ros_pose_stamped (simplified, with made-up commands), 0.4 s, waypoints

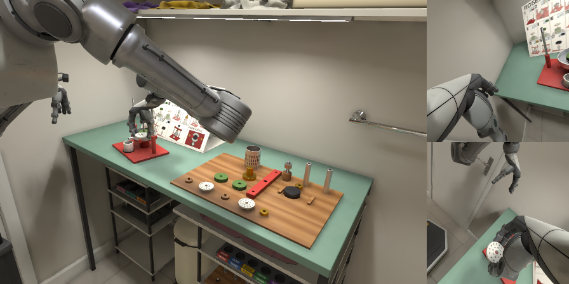R 454 -74 989, -1 0 -100, 4 100 0, 43, tips 14 21 134, 26 80 135, 6 81 135, -11 47 61. L 371 236 1032, 0 0 -100, -82 -57 0, 104, tips 9 10 133, 25 -112 135, 6 -113 135, -11 -113 131. Base. Camera -316 -718 1370, 84 38 -38, 43 -90 3
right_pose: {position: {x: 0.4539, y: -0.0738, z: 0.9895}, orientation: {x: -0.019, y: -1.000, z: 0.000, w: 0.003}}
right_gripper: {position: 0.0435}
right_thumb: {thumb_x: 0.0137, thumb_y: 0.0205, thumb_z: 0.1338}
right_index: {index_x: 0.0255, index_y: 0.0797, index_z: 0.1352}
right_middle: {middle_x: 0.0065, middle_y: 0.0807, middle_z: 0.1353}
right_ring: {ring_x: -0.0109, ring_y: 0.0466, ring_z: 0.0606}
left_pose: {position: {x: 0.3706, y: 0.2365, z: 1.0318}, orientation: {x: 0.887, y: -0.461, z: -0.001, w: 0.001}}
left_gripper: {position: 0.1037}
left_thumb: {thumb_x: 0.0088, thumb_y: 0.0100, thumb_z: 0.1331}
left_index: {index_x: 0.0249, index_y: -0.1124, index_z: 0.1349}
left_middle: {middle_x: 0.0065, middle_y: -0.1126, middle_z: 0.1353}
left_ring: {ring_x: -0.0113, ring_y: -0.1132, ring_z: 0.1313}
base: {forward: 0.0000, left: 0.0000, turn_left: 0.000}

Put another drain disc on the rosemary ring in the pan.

right_pose: {position: {x: 0.5013, y: 0.0366, z: 1.0095}, orientation: {x: 0.148, y: -0.989, z: -0.001, w: 0.004}}
right_gripper: {position: 0.0290}
right_thumb: {thumb_x: 0.0152, thumb_y: 0.0400, thumb_z: 0.1293}
right_index: {index_x: 0.0249, index_y: 0.0692, index_z: 0.1333}
right_middle: {middle_x: 0.0061, middle_y: 0.0702, middle_z: 0.1320}
right_ring: {ring_x: -0.0109, ring_y: 0.0467, ring_z: 0.0606}
left_pose: {position: {x: 0.3705, y: 0.2368, z: 1.0316}, orientation: {x: 0.887, y: -0.461, z: 0.000, w: 0.002}}
base: {forward: 0.0000, left: 0.0002, turn_left: 0.000}
